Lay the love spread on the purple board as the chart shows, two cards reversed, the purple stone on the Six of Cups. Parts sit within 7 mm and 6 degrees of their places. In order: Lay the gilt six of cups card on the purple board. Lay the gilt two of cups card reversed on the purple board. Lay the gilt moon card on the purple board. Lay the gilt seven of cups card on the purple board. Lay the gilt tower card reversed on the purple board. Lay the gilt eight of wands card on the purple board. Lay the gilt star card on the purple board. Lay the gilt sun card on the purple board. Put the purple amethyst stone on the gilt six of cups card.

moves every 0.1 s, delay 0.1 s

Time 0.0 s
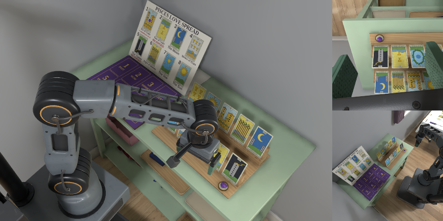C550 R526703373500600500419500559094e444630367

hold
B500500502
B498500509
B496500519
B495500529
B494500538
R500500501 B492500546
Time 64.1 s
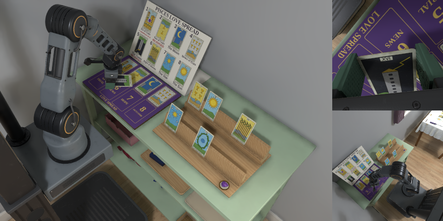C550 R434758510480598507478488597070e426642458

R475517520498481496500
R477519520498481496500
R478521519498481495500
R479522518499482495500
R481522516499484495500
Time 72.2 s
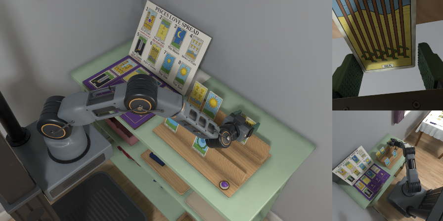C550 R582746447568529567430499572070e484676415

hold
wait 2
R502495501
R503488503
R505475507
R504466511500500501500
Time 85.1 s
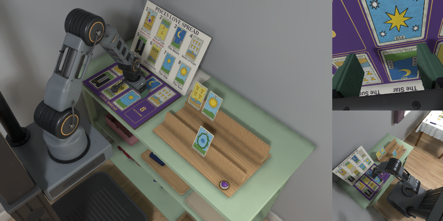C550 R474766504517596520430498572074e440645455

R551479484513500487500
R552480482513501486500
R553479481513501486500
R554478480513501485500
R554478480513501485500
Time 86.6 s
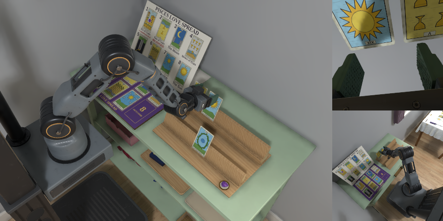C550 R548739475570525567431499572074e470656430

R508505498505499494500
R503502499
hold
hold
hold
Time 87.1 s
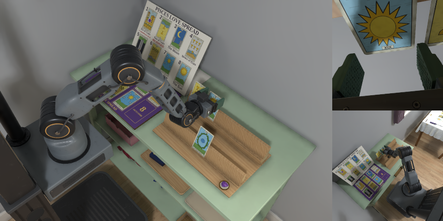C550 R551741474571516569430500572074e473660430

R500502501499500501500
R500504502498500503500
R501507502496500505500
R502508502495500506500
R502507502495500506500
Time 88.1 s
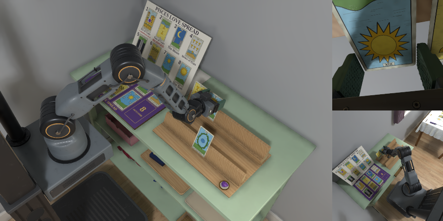C550 R553746476568529567430499571074e473661431

R501501502
hold
R500500500
R500499499500500500495
hold
R500500500
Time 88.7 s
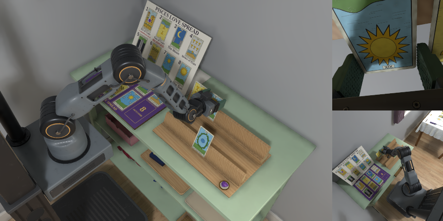C550 R554746477568529567430499571074e473661431

hold
hold
hold
R501495501
R503488503
R505475505499501500500
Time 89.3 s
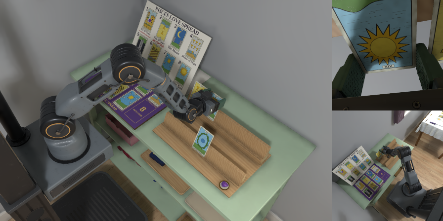C550 R554744477568529567430499571070e472660431

R506466507498501501500
R499465505495502503500
R489473502491503506500
R473488502487503509500
R460503504485503511500
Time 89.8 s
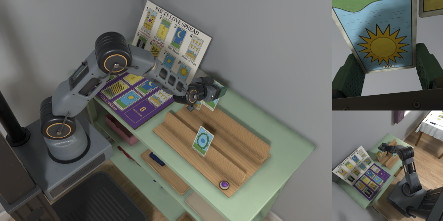C550 R552730479568540562432502574070e463650431

R451515508485503512500
R449522511486502513500
R448526512486501514500
R448527512487501515500
R447529511487500515500
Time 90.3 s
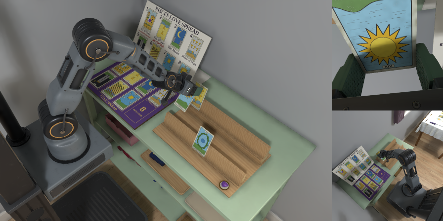C550 R527739484558568545434507575070e449641435

R448531510488500515500
R449533509489499516500
R450535508489499516500
R451536508489498515500
R451538508490498515500
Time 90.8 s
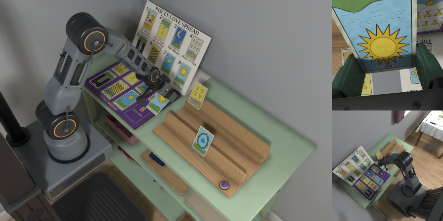C550 R500756488536589528432504574070e445641442

R456537507491499514500
R463534505491499513500
R474529503493499510500
R484524502495499507500
R493515501497500504500
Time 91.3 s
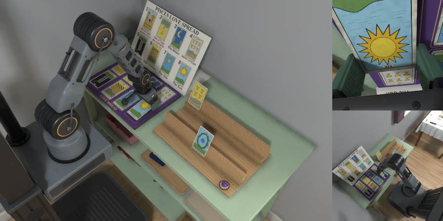C550 R481774490514598513430501572070e448649455

R497509500
R500503500500500501500
R500501500
hold
hold
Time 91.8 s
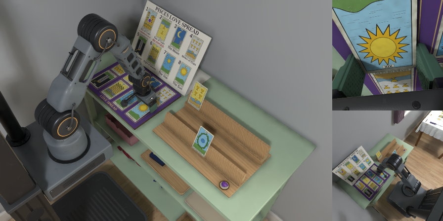C550 R480776490512599512430500572070e449651456

R500500500500500500504
hold
R501497499
R502491497
R505481490499500500500
R510470480498500500500
R517466471498501501500
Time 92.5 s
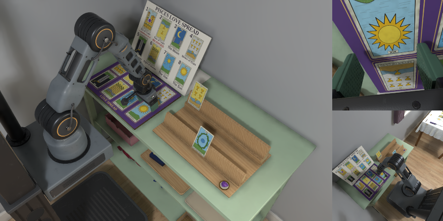C550 R483769486512599510430501572074e446646451

R523469463498501502500
R528477458497501502500
R531484456497500502500
R534491456497500502468
R537497455497501502500
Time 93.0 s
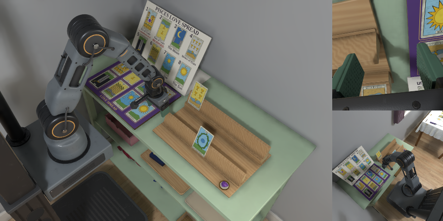C550 R497758465509599506431502572074e447640436

R538502456497501502500
R539503457
R538504457498500501500
R538504456498500502500
R537504456498500502500
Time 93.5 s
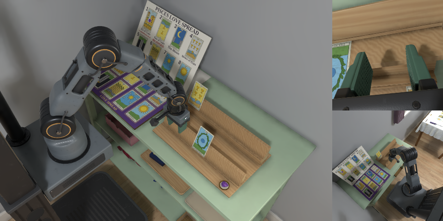C550 R517759442505600503431501573042e459646428

R537504456498500501500
R537504455
R537504455499500501500
R536505456499500501500
R536506456499500501500
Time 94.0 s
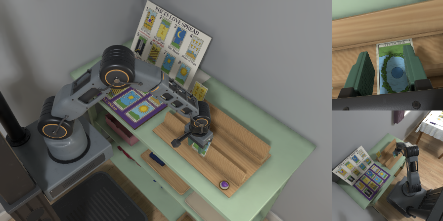C550 R535761421503600501431501573042e468653419

R535506456
R535507455499499501500
R533510457
R529514463
R522515471500500500500
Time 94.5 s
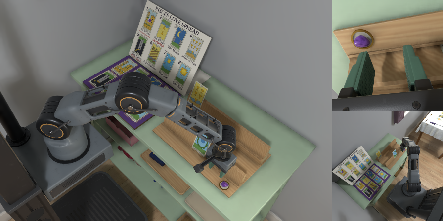C550 R554766397501600501430500572042e481672407

R514513482
R507509492
R502504498499500500500
R501501500
hold
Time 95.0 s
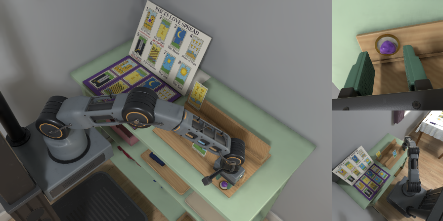C550 R558770392500600500430500572042e484679404

hold
R500505500
R500510500
R500514500
R500515500500499500500
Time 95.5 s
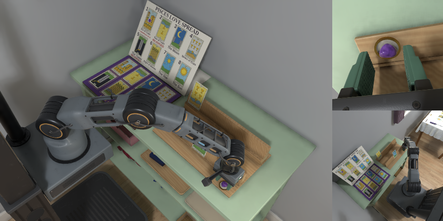C550 R558773392500600500430500572042e485681404

R500513500
R500509500
R500504500
hold
hold
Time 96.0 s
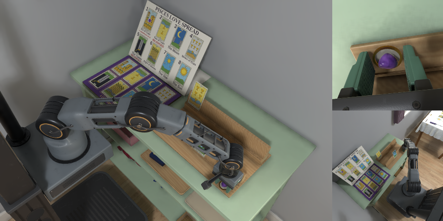C550 R558777392500600500430500571042e486684404

R500500501500500500481
hold
R500500500
hold
hold
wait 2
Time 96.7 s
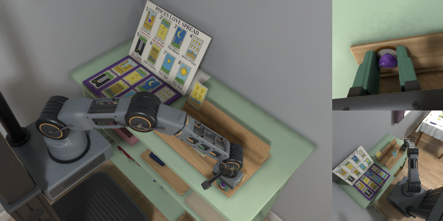C550 R558778392500600500430500571026e486684404

R500500500500500500495
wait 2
R499495502
R496489505
R488480514499501501500
R480476524499501503500
R473476534499500503500
R468479539499500503500
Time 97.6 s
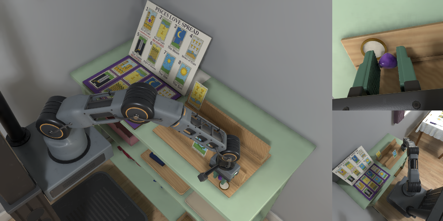C550 R552769399498600499430499572026e481671409

R465481543499500503500
R465485543499500504500
R465488544499501503500
R465489545499501503500
R465490546
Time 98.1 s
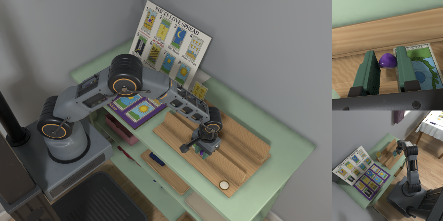C550 R534761422494600497431498572026e470655421

R466492547499500502500
R467494548
R469495548
R470496548500500501500
R470497549
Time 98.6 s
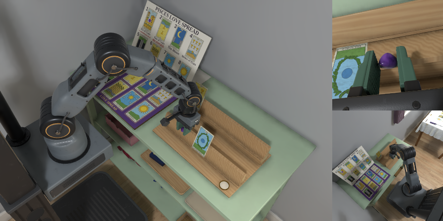C550 R516757446492600495431498573026e460648432

R470498550500499501500
R471499550
R472501550
R472502551
R472503551501500500500
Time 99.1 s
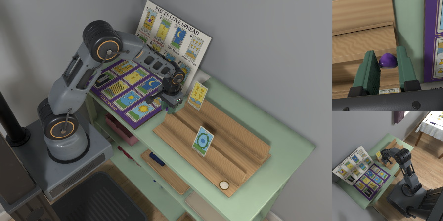C550 R501756472491599494431498572026e453647444

R473503551501500499500
R473505550
R472506550
R471506550501500499500
R470506549
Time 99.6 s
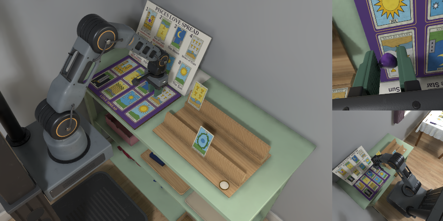C550 R486759498492600495431499572026e447650457

R470506549501500499500
R470507548501499499500
R469508548502499499500
R468509548502500499500
R469509547502500498500
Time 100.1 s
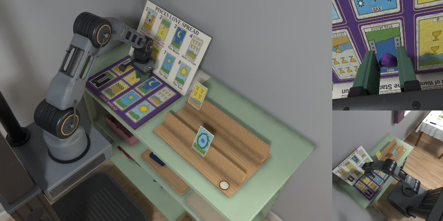C550 R470762523495600496430499571026e440658470

R469511547
R469513546502500498500
R470515544
R473516539502500498500
R478517532502500498500
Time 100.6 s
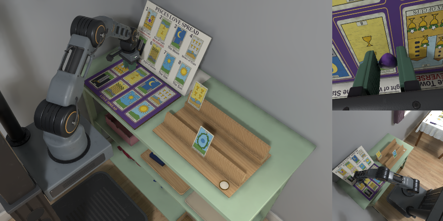C550 R453769547498600498430500572026e432671483

R485515523
R490513515
R495509508
R499506503
hold
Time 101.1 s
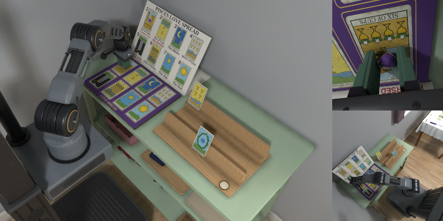C550 R447776556500600500430500572026e430679487

hold
hold
R500501499500500499500
R500501499500500499518
R500501499
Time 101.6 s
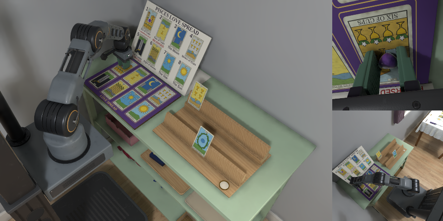C550 R447776556500600500430500572026e430679487

hold
hold
hold
hold
R500499500
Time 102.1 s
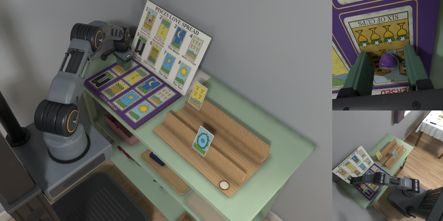C550 R447777556500600500430500572044e430679487

R500496500
R500492500
R499485499
R497479497500500500540
R493472493500500500540
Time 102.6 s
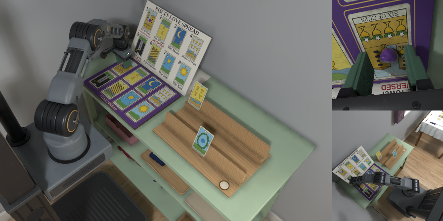C550 R447771556500600500430500572044e429675486

R489469488500500500540
R484465485500500500540
R481464482500500501540
R481464482500500501538
R483468483
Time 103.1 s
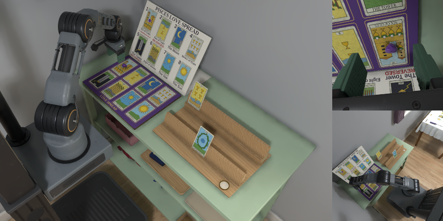C550 R439753548500600501430499572074e424658476

R487476487
R491484492
R496492496499500500500
hold
hold
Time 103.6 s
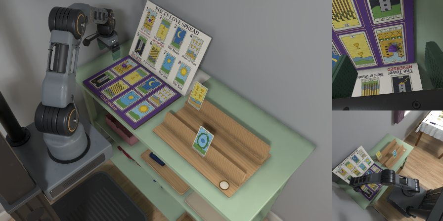C550 R434745544500600500430500572094e422652471

hold
hold
hold
hold
hold
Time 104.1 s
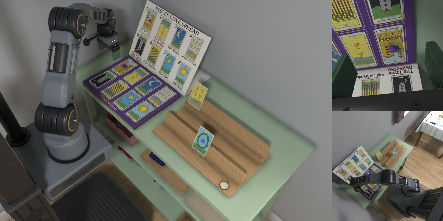C550 R434745544500600500430500572094e422652471

hold
hold
hold
hold
hold
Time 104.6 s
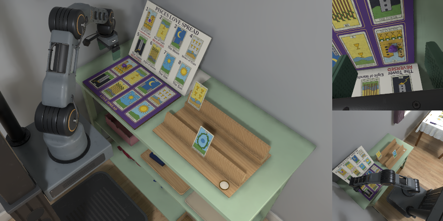C550 R434745544500600500430500572094e422652471

done
